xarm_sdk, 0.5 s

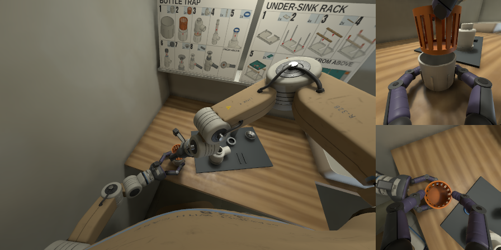R 369 0 127, 43 33 -84, 62 -78 1, 53, tips 0 -35 146, 0 35 147. L 371 8 27, 50 -85 -17, -86 -51 0, 61, tips 0 38 146, 0 -39 146. Base. Camera 93 -8 639, 63 -8 -77, -12 -99 0
right.set_servo_cartesian([368.8, 0.4, 126.6, 179.3, -32.4, 38.8])
right.set_gripper_position(360)
right.move_thumb(0.0, -35.3, 145.9)
right.move_index(0.0, 34.8, 146.6)
left.set_servo_cartesian([370.5, 8.3, 26.9, -179.5, -80.1, -60.1])
left.set_gripper_position(410)
left.move_thumb(0.0, 37.9, 145.7)
left.move_index(0.0, -39.5, 146.5)
base.move(0.0, 0.0, 0.0)

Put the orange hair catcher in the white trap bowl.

right.set_servo_cartesian([370.7, 2.2, 115.5, 180.6, -32.0, 38.4])
right.set_gripper_position(257)
right.move_thumb(0.0, -23.3, 143.8)
right.move_index(0.0, 17.5, 143.4)
left.set_servo_cartesian([370.5, 8.0, 27.0, -179.2, -80.0, -60.3])
left.set_gripper_position(309)
left.move_thumb(0.0, 15.7, 140.6)
left.move_index(0.0, -4.5, 137.4)
base.move(0.2, 0.0, 0.0)
